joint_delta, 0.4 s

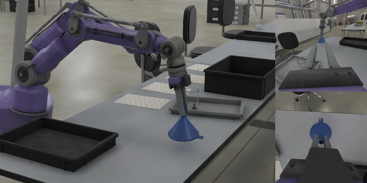R joints 49 45 88 12 75 -4, 450 -690 147, 18 -6 -98, -72 -68 -9, 17. L joints -11 41 115 89 87 82, 521 -180 231, -14 -99 0, -99 14 0, 29. Torso joints 274. Camera -121 -2162 692, 25 92 -29, 97 -26 0

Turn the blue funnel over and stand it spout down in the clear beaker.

R511424560673535463483
